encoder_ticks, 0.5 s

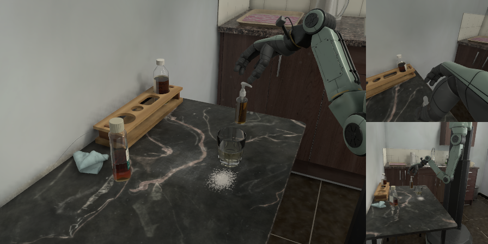R joints 106 4 126 29 -88 21, 101 -496 179, 57 -14 -81, -24 -97 -1, 74, tips 20 9 148, 31 102 150, 8 103 149, -13 49 80. Torso joints 614. Base. Camera 744 317 548, -40 -79 -47, -89 45 0
3249,2096,3476,2379,1046,2289,74,20,9,148,31,102,150,8,103,149,-13,49,80,614,0,0,2048

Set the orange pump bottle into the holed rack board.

3249,2062,3437,2382,1111,2253,62,20,16,148,31,96,150,8,97,149,-13,49,79,614,0,0,2048
